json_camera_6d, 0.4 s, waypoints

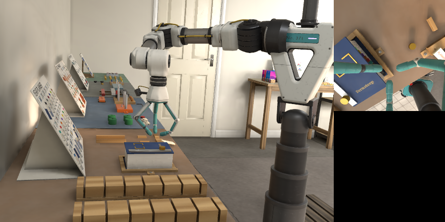R -42 108 1308, -5 98 19, 82 -7 57, 34, tips 0 -23 167, 21 11 168, -20 12 167. Base. Camera 1222, 6 -98 -19
{"arm": {"position": [-0.042, 0.108, 1.308], "rotation": [-0.570, -0.186, 0.800, 0.820, -0.066, 0.569], "gripper": 0.034, "thumb": [0.000, -0.023, 0.167], "index": [0.021, 0.011, 0.168], "middle": [-0.020, 0.012, 0.167]}, "base": [0.000, 0.000, 0.000]}

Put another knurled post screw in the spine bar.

{"arm": {"position": [-0.053, 0.103, 1.369], "rotation": [-0.929, -0.124, 0.348, 0.365, -0.160, 0.917], "gripper": 0.034, "thumb": [0.000, -0.023, 0.167], "index": [0.021, 0.011, 0.167], "middle": [-0.020, 0.012, 0.167]}, "base": [0.000, 0.000, 0.000]}
